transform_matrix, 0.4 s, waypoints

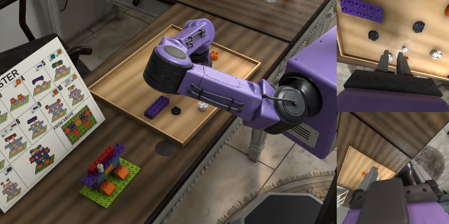R 594 -303 301, 0 0 -100, -52 -85 0, 94. L 427 156 74, -1 1 -100, 25 -97 -1, 25. Camera -311 977 1069, 51 -49 -71, -69 -73 0
right matrix: 0.853 -0.523 -0.001 0.594 -0.523 -0.853 -0.002 -0.303 0.000 0.003 -1.000 0.301; gripper: 0.094
left matrix: 0.968 0.251 -0.010 0.427 0.251 -0.968 0.011 0.156 -0.007 -0.013 -1.000 0.074; gripper: 0.025

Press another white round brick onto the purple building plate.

right matrix: 0.852 -0.523 -0.003 0.594 -0.523 -0.852 -0.001 -0.303 -0.002 0.003 -1.000 0.301
left matrix: 0.968 0.250 0.003 0.432 0.250 -0.968 0.000 0.117 0.003 0.001 -1.000 0.052
